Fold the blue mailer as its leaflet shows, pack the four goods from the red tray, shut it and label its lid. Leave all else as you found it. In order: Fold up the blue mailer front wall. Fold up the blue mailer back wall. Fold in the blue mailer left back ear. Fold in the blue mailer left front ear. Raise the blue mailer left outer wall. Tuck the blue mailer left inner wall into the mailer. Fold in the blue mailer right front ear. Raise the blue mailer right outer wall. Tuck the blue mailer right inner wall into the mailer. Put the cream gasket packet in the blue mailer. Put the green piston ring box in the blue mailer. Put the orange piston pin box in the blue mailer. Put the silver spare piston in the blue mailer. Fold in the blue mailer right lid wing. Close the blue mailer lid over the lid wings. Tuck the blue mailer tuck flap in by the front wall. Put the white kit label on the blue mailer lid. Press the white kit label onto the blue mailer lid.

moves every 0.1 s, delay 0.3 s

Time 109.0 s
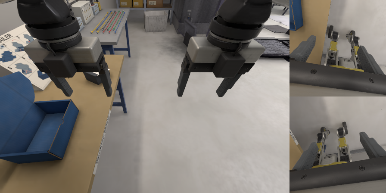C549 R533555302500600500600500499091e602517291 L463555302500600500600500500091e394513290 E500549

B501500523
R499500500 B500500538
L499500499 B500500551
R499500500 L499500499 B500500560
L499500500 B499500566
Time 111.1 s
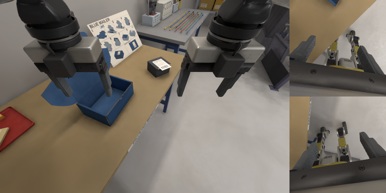C549 R533555302500600499600500499091e602517290 L463555302500600500600500500091e394513288 E500549

E571500
E601500
E617500
E617500
E598500
E566500
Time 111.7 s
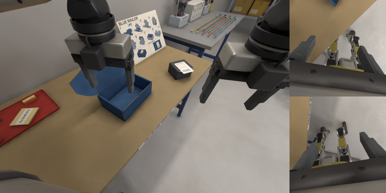C549 R549555291500600499597500475091e613517262 L482555308500600500597500475091e411513312 E514549

hold
hold
hold
hold
hold
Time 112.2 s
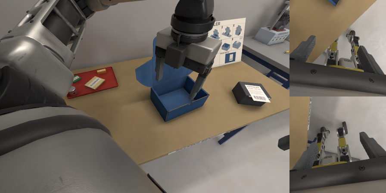C549 R571555261500600499574500433091e614517205 L519555308500600500574500433091e458513344 E542549

hold
L490500508500499500500
L479500517
L469500526500498500500
L463500531500498500500
L460500533500498500500
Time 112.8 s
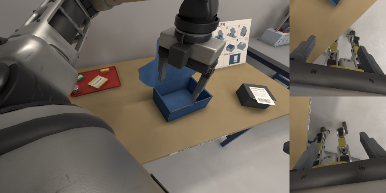C549 R571555260500600500573500432091e614517204 L518555309500600500574500432091e457514344 E543549

L459500533500497501503
L459500533500497501500
L460500534500497500500
L460500534501497500500
L460500533501498501500
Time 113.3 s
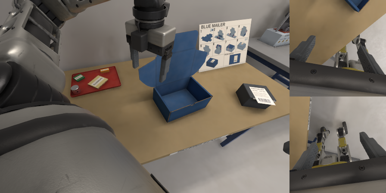C549 R572555260500600500573500432091e614517204 L499555325500600499577500436094e431521340 E543549

L460500533500498501500
L460500534500497500503
L460500534501497500500
L459500534501497501500
L460500534
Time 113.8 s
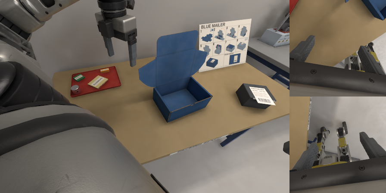C549 R571555260500600500573500432091e614517204 L476555343500600499579499439094e411526328 E543549

L461502534500498500500
L461506533501497500500e493504493
L462512533501497501503e494504494
L465521531501497501500e495503495
Re501500500 L469529528501497500500e496503495
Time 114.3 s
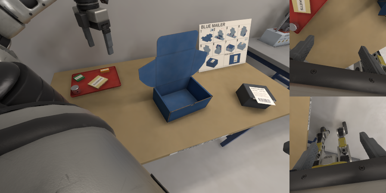C549 R571555260500600500573500432091e614517204 L454556362500600499582499443097e402528320 E543549

L473537524501497500500
L478543520501497500500
L481547517500497501500
L483547516501497500504
L484547516501497500500
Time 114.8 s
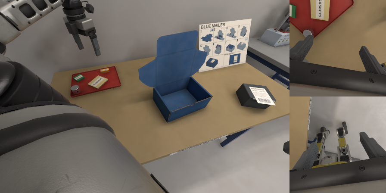C549 R571555260500600500573500432091e614517204 L435569377501600500585499448100e400530317 E543549

L484546516501497500500
L486543515501498500500
L487538513501498500500
L490529510
L494518506
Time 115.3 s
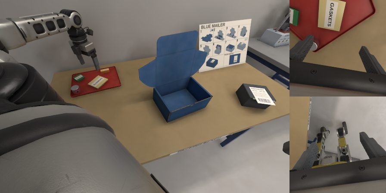C549 R571556260500600500573500432091e614517204 L424594386500600500588500453100e401530318 E543549

L498509503
L500502501500499500500
L500500500
hold
L501503502
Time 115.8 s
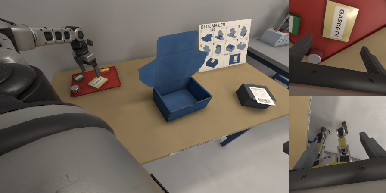C549 R572556260500600500573500432091e614517204 L420608390500600500589500454104e406531323 E543549

L505519509
L508535516500501500500
L506540514
L503537508
L500527502
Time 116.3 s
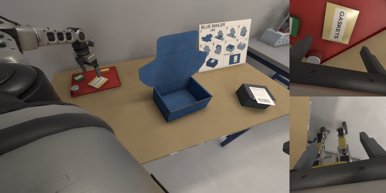C549 R572555260500600500573500432091e614517204 L420611392500600500589500455104e408531326 E543549

L500517501
L500509501
hold
hold
hold
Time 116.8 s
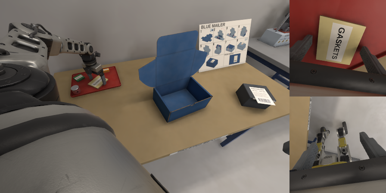C549 R571556260500600500573500432091e614517204 L422629396500600500589500454104e419538334 E543549

hold
L500500500500500500475
hold
hold
hold
L500498500
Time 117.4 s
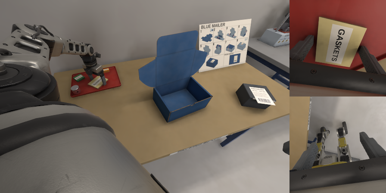C549 R571556260500600499573500432091e614517204 L422629396500600500589500454086e420538334 E543549

L500487500
L501475499
L506464493500501500500
L513461485500502500500
L523471475500504500500
L531484466499506500500
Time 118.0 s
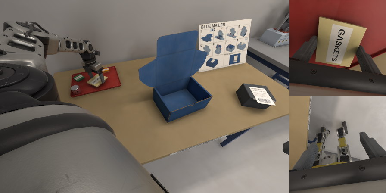C549 R571556260500600499573500432091e614517204 L422624396500600500589500454083e417535332 E543549

L535491462499507500500
L536493461499506500500e488500485
L536494460499506500500e491502488
L536494461499507499500e494501491
L535494461499507499500e497499495
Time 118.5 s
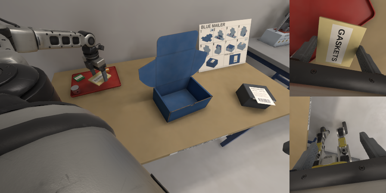C549 R571556260500600499573500432091e614517204 L436610382500600501585501447083e404530321 E543549

L535494461499507500500e500500499
L535493461499506500500e502500501
L536493461499506500500e505501506
L536493461500507500500
L536494462500507500500
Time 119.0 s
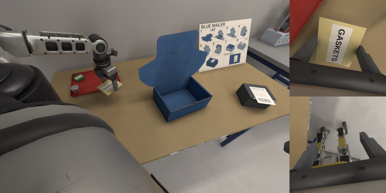C549 R571555260500600499573500432091e614517204 L455606360500600501577500436083e401530318 E543549

L535493462499507500500
L536493462499507500500
L539494466499507499500
L542494474499507499500e540498531
L546496491500507500500
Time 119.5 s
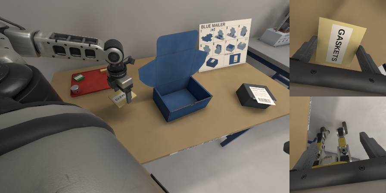C549 R571555260500600499573500432091e614517204 L475602339499600501568501427083e406531324 E543549

L549499507500507500500
L550501516499507499500
L548500521500507499500
L547500523500507500500
L547501524500507500500e546498509
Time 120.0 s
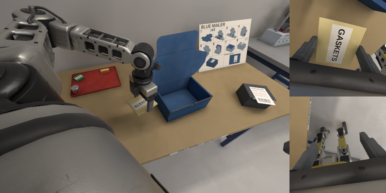C549 R571555260500600500573500432091e614517204 L499600330499600500558501419083e429530340 E543549

L548501523501506499500
L547502523501506499500
L544509522500507499500
L540518521500507499500
L527532514
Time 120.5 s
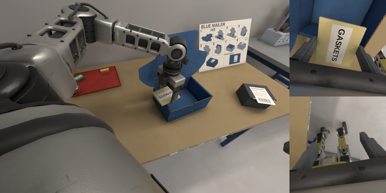C549 R571555260500600499573500432091e614517204 L526600342499600500547500412083e455530346 E543549

L513545507e521519495
L503548504
L500542502501500500500
L498532500
L499521500
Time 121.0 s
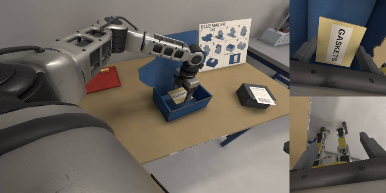C549 R571555260500600499573500432091e614517204 L543614350500600499539499408083e475537344 E543549

L499510501
hold
hold
hold
L500500500500500500518
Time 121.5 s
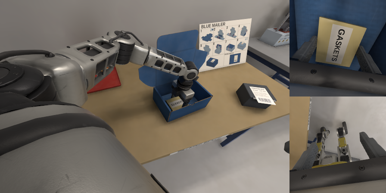C549 R571555260500600500573500432091e614517204 L543629351500600500539500408083e478545342 E543549

hold
hold
hold
L500496500
L500478500
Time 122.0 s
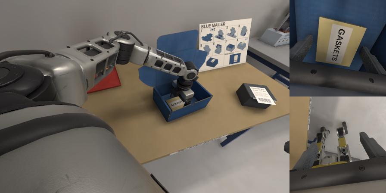C549 R571555260500600499573500432091e614517204 L543629351500600500539500408101e478545342 E543549

L500457500
L500448500e491473506
L497449498500500500496e490473505
L487455494500502501500e484475505
L474464488500505502492e474480505
L462479483500507504500
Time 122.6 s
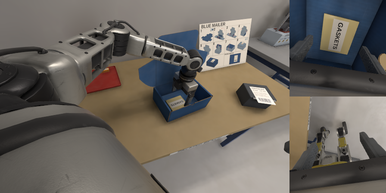C549 R572555260500600499573500432091e614517204 L543613351500600500539500408101e475537344 E543549

L455492479500508504493
L452500478500508504500
L452501478500509505492
L452501477500509505500
L452502477500509504494e463498493
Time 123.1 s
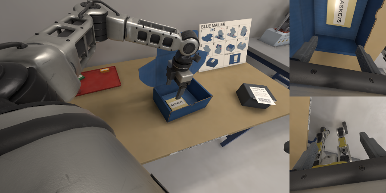C549 R571555260500600500573500432091e614517204 L528597343496600501530502405083e459528346 E543549

L451502478500509504500
L451501480500509505495
L450502490500509505500
L449503502500509505500
L452503515500509505500
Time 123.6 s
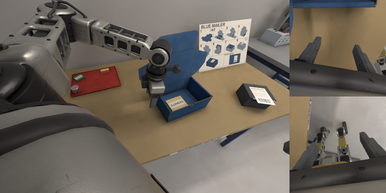C549 R571555260500600500573500432091e614517204 L501598331490599504514505401069e438528343 E543549

L456503526500509505500
L458504532501509505500
L458504533501509504500
L459503533501508504500
L459503533501508504500
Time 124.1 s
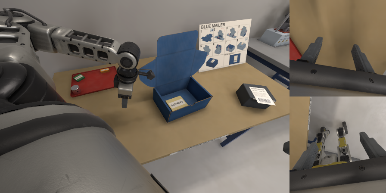C549 R572555260500600500573500432091e614517204 L475599335482598507496506400064e414530331 E543549

L459503534501509504500
L459504534501509504500e487503483
L459504533501509504500e490504486
L460503534501509504500e493502488
L460503534501509504500e495501492
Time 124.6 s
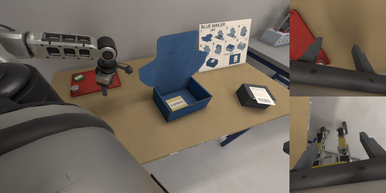C549 R571555260500600500573500432091e614517204 L452601353476597511479506402064e401531318 E543549

L459503533501508505500e497500495
L459504533501508505500e498500497
L460503534501509504500
L460503533501509504500
L460503534501509504500
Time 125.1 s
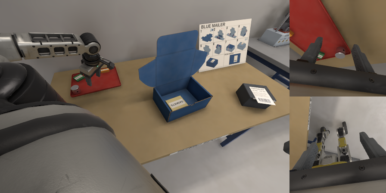C549 R571555260500600500573500432091e614517204 L429603371471594516463505407064e397532312 E543549

L460503534501509504500
L461503534501509504500
L464503531501508504500
L469503527501507503500
L477502521501506502500
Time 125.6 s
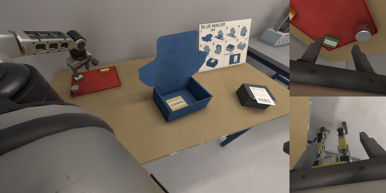C549 R571555260500600500573500432091e614517204 L406605390467592522448502415064e398531314 E543549

L485501514501504502500
L494500507
L499500502
hold
hold
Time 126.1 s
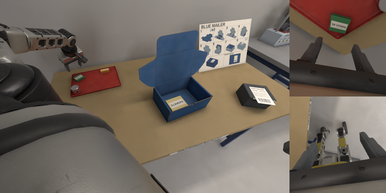C549 R572555260500600500573500432091e614517204 L391606403466590527438500421064e403531321 E543549

L502522498
L504542497500501500500
L500544501
L495537504
L494526505
L495516505
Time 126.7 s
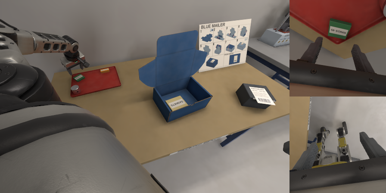C549 R571555260500600500573500432091e614517204 L391615403465590527438500422064e406532324 E543549

L497507502
L499502500
L500500500
hold
L501500500500500500486
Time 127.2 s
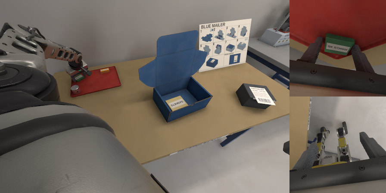C549 R571555260500600500573500432091e614517204 L388628405466590528437500422064e415537331 E543549

hold
hold
hold
L500498500500500500495
L499488500
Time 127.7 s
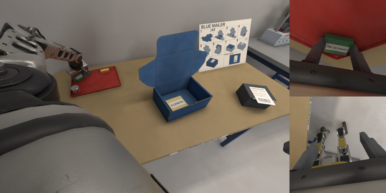C549 R572555260500600499573500432091e614517204 L389628405466590528437500422054e415537331 E543549

L501476499
L507467493500498499500
L516464486500496499500
L526474478500494500500
L535486471500492500500
L539493468500491500500
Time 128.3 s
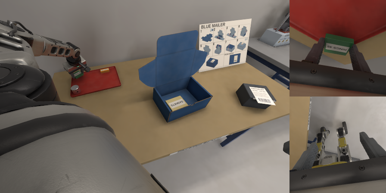C549 R571555260500600499573500432091e614517204 L390619403466590527438500421054e409533326 E543549

L540495466499491500500
L540496466499491500500
L540496466499491500500
L540495466499491500500
L540495465499491500500
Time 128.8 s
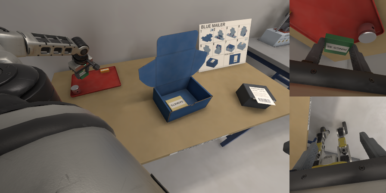C549 R571555260500600499573500432091e614517204 L408610388462590523450501414054e400530317 E543549

L541496465499490500500
L541496465499490500500
L541496466498491499500
L540496466498491500500
L540496465499491500500
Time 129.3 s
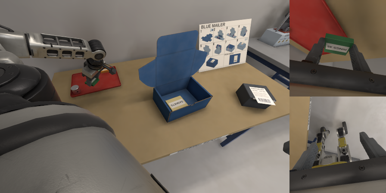C549 R571555260500600499573500432091e614517204 L430606370459590516465501406054e401530318 E543549

L540495465499491500500
L540495466499491500500
L540495467499491500500e529502523
L540495466499491500500e534499524
L540494467500491500500
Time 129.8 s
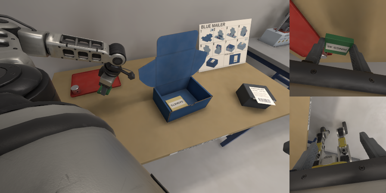C549 R571555260500600499573500432091e614517204 L452603351457590508482501402054e410532327 E543549

L540494468500491500500
L542495470499490500500
L545496480499490499500
L549498492500490499500
L549500505500490500500
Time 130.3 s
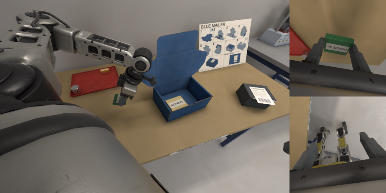C549 R571555260500600499573500432091e614517204 L474600333456590501498501400054e429533339 E543549

L548501515500490500500
L547502521500491499500e542501502
L546502522500492499500e541498500
L547501523501492499500
L547502523501491499500
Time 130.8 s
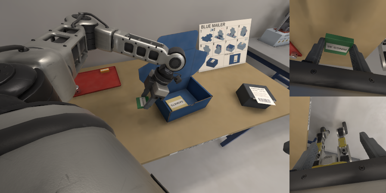C549 R571555260500600499573500432091e614517204 L500599331456589492518500402054e455535346 E543549

L545507522500491499500
L541514520501491499500
L530528515501494500500
L518542510
L507546506501500499500
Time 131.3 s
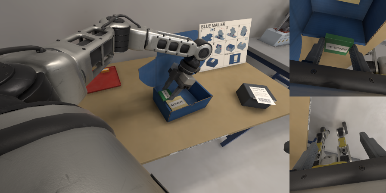C549 R572555260500600499573500432091e614517204 L526600343459590484534499406054e479537343 E543549

L501541503
L499531502
L499520501e507507495
L499510501
hold
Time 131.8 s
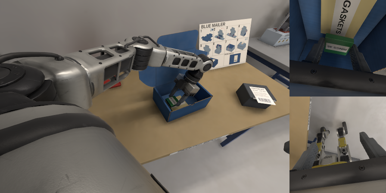C549 R571555260500600499573500432091e614517204 L536620347460590482540500408054e493548335 E543549

hold
hold
L506500503
L510500504
L508500502
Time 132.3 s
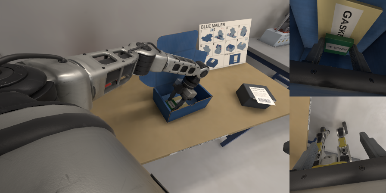C549 R571555260500600500573500432091e614517204 L535626347460590483539500408054e494550334 E543549

hold
hold
hold
L500500500500500500517
hold
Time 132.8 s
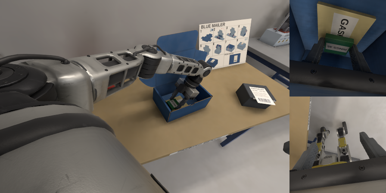C549 R572555260500600499573500432091e614517204 L538626348460590483539500408054e498551331 E543549

hold
hold
L500496500
L500477500
L500456500
L498447500
